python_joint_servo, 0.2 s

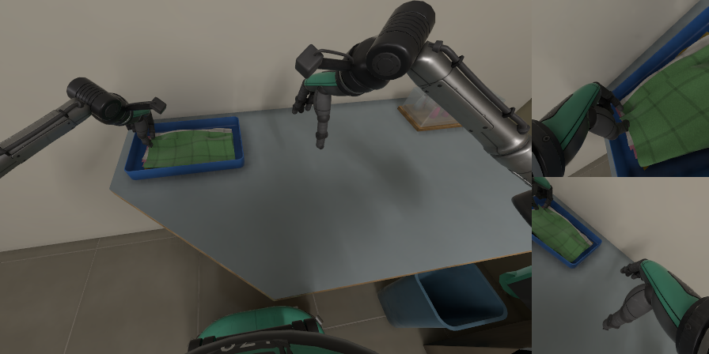R joints 53 53 -36 127 53 -88 45, 476 -160 180, -1 8 -100, 99 16 0, 96, tips 15 -12 123, 21 104 125, 4 106 125, -13 106 122, -28 104 102. L joints 64 44 -61 85 43 -63 37, 635 241 41, 0 7 -100, -100 3 0, 10, tips 15 -29 124, 15 -65 125, 6 -44 73, -10 -40 65, -21 -39 59. Torso joints 247. Base. Head -9 46. Camera 131 -12 471, 60 -10 -80, -15 -99 2
right.servo_j([0.918, 0.918, -0.628, 2.208, 0.920, -1.541, 0.793])
right.gripper.move(0.096)
right.move_thumb(0.015, -0.012, 0.123)
right.move_index(0.021, 0.104, 0.125)
right.move_middle(0.004, 0.106, 0.125)
right.move_ring(-0.013, 0.106, 0.122)
right.move_little(-0.028, 0.104, 0.102)
left.servo_j([1.123, 0.776, -1.070, 1.480, 0.745, -1.106, 0.639])
left.gripper.move(0.010)
left.move_thumb(0.015, -0.029, 0.124)
left.move_index(0.015, -0.065, 0.125)
left.move_middle(0.006, -0.044, 0.073)
left.move_ring(-0.010, -0.040, 0.065)
left.move_little(-0.021, -0.039, 0.059)
torso.move(0.247)
base.move(0.000, 0.000, 0.000)
head.move(-0.150, 0.801)

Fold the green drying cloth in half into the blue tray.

right.move_index(0.021, 0.106, 0.124)
right.move_ring(-0.013, 0.107, 0.122)
left.gripper.move(0.011)
left.move_index(0.015, -0.064, 0.126)
left.move_middle(0.006, -0.043, 0.074)
left.move_ring(-0.010, -0.040, 0.066)
left.move_little(-0.021, -0.039, 0.060)
head.move(-0.153, 0.801)
